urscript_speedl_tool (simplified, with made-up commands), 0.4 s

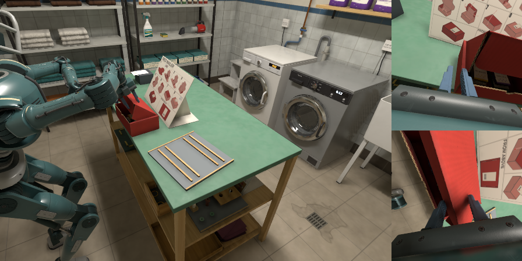R -300 547 1016, 29 94 20, 78 -35 52, 49. L -431 600 1140, 73 48 48, 55 -1 -83, 18. Base. Camera 697, 2 57 82, 100 -4 0

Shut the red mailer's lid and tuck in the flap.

right: speedl(in_tool([0.002, -0.060, 0.053, -0.48, 0.00, 0.00]), a=5)
right: rq_move(144)
left: speedl(in_tool([0.000, 0.000, 0.000, 0.00, 0.00, 0.00]), a=5)
left: rq_move(213)
set_base([0.000, 0.000, 0.000])
